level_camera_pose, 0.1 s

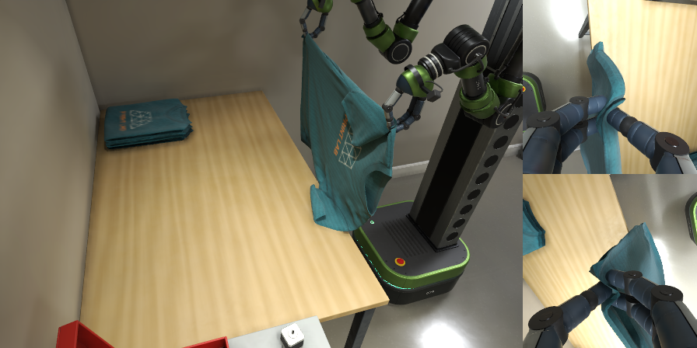R 178 473 1370, -29 95 -12, 96 28 -3, 0, tips 0 -6 144, 12 4 147, -12 4 146. L 343 505 811, -29 95 -11, -94 -31 -13, 0, tips 0 4 144, 12 -11 146, -12 -10 146. Base. Camera 1716, 1 64 77, 100 -1 0
R545618593471595488596528497000t500500500i500500500m500500500 L586626453471595489406469487000t500500500i500500500m500500500 B500500500

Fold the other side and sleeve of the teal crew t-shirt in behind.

Rt500531479i500473483m500476486 Lt500470479i500525487m500526486
